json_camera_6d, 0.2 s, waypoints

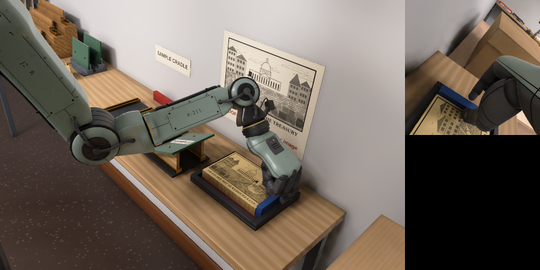R 183 143 885, -1 85 53, 66 41 -63, 9, tips 20 37 148, 21 77 150, 8 54 76, -14 52 67. Base. Camera 646, 5 -84 -55
{"arm": {"position": [0.183, 0.143, 0.885], "rotation": [0.753, -0.339, 0.563, 0.657, 0.407, -0.634], "gripper": 0.009, "thumb": [0.020, 0.037, 0.148], "index": [0.021, 0.077, 0.150], "middle": [0.008, 0.054, 0.076], "ring": [-0.014, 0.052, 0.067]}, "base": [0.000, 0.000, 0.000]}

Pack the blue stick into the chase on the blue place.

{"arm": {"position": [0.183, 0.144, 0.885], "rotation": [0.753, -0.339, 0.564, 0.658, 0.406, -0.634], "gripper": 0.012, "thumb": [0.020, 0.034, 0.148], "index": [0.020, 0.077, 0.150], "middle": [0.008, 0.054, 0.076], "ring": [-0.014, 0.052, 0.067]}, "base": [0.000, 0.000, 0.000]}
